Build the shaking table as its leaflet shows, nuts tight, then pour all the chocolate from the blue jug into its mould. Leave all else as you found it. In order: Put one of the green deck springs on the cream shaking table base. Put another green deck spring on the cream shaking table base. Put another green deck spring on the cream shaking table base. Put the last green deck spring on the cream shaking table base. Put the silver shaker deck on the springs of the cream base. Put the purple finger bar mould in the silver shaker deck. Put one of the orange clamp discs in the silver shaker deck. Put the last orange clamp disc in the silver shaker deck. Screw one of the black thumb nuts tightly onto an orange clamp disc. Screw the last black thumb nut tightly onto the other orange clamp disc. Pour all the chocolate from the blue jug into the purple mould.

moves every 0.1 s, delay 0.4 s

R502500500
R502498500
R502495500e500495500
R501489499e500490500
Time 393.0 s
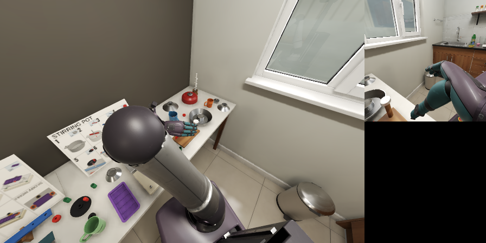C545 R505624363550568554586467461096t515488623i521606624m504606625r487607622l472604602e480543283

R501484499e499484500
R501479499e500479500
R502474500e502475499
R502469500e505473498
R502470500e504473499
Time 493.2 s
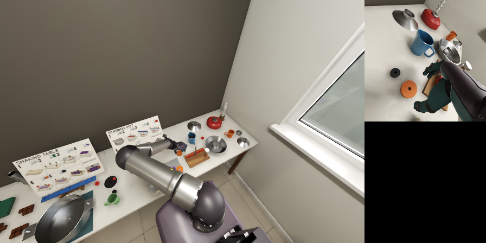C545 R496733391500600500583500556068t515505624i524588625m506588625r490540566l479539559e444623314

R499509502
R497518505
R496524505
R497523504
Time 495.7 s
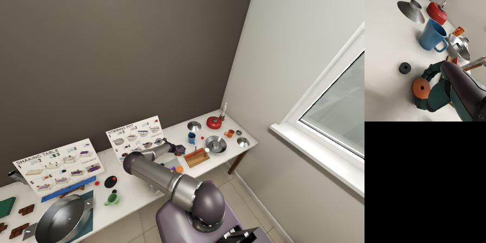C545 R494745393500600500583500556050t515512624i524577626m506578625r490540566l479539559e445635315

R501489499t501515498i499492499m500492498r500500497l501501497
R500477499
R500466498500499500500r500500497
R496454490500497500500r500501497l500500498
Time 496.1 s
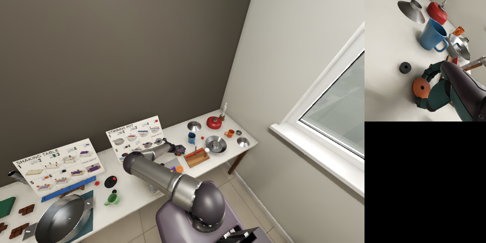C545 R494745393500600500583500556047t515515624i524577625m506576625r490540563l479539557e445635315

R491445480500494500500
R484441468500491500500
R479441458500489500500t500515498r500501498l500501498
R475448449500487500500
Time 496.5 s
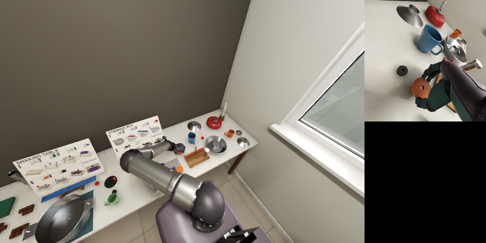C545 R494737393500600500583500556046t515515624i524577625m506575625r490540560l479540554e444629314

R472457442500485500500
R469469436500483500500r499501499l500501499
R467478432499482500500
R466488430499481500500
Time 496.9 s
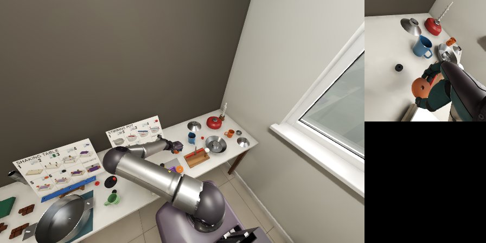C545 R486714379500600501575500566046t515515624i524576625m506575625r491541557l479541551e439603300

R465494430500481500500
R465499431500481500500
R466501432500481500500
R468503436499482500500
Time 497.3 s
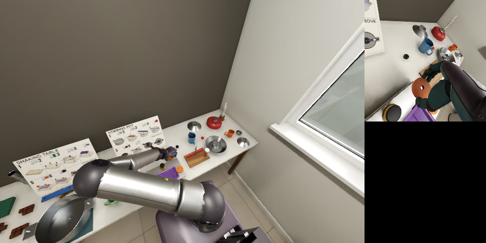C545 R476706360500600500561500579046t515515624i524576625m506575625r490542556l478542551e438592283

R472506442499484500500
R479511455500488500500
R485514469500492500500
R492511484
